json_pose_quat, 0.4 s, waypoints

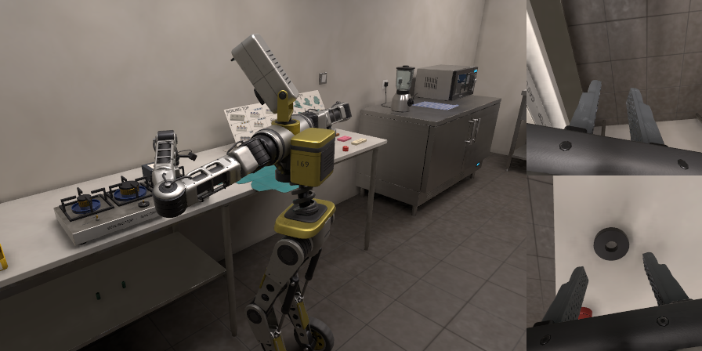R 167 -788 51, 2 -21 -98, 99 11 0, 62. L 332 300 163, 0 0 -100, -77 63 0, 30. Base. Camera -526 1146 702, 47 -80 -37, -87 -49 -3
{"right": {"position": [0.167, -0.788, 0.051], "rotation": [0.078, 0.662, 0.742, -0.072], "gripper": 0.062}, "left": {"position": [0.332, 0.300, 0.163], "rotation": [0.000, -0.429, 0.903, 0.000], "gripper": 0.030}, "base": [0.000, 0.000, 0.000]}

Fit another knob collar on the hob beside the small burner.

{"right": {"position": [0.166, -0.782, 0.016]}}
